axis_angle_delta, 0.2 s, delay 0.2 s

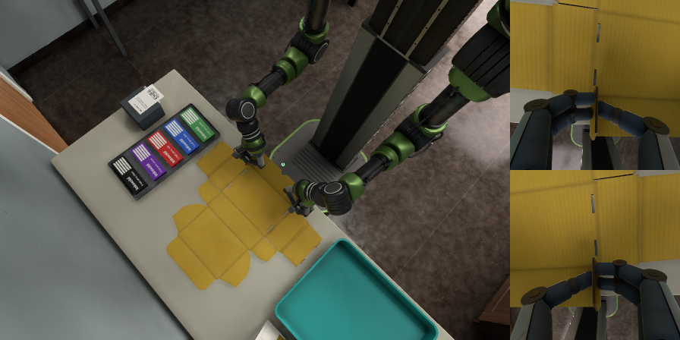R 431 -110 854, 20 7 -98, 3 -100 -7, 0, tips 0 -7 128, 12 8 129, -12 8 131. L 428 110 854, 20 -6 -98, 0 -100 6, 0, tips 0 7 128, 12 -8 130, -12 -8 130. Base. Camera 712 186 1943, -24 -23 -94, -72 69 2

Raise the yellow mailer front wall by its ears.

right position: 2.1 0.4 -0.9; rotation: -0.01 1.00 0.00 17.6; thumb: 0.0 1.7 -1.4; index: 0.0 -1.5 -0.9; middle: 0.0 -1.6 -1.1
left position: 2.1 0.3 -0.9; rotation: -0.02 1.00 0.00 17.6; thumb: 0.0 -1.7 -1.5; index: 0.0 1.6 -1.0; middle: 0.0 1.5 -1.0
base: 0.0 0.0 0.0
